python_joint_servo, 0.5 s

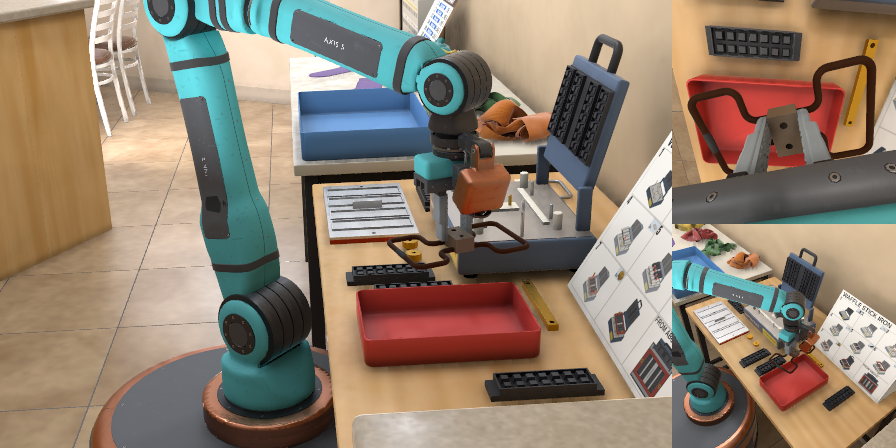R joints 17 -18 122 1 76 32, 449 -114 143, 0 1 -100, 75 66 1, 29. Camera 764 -1367 639, -35 87 -35, 93 36 -3
arm.servo_j([0.294, -0.312, 2.133, 0.014, 1.319, 0.551])
arm.gripper.move(0.029)

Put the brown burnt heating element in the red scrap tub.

arm.servo_j([0.421, -0.253, 2.189, -0.002, 1.203, 0.729])
arm.gripper.move(0.000)
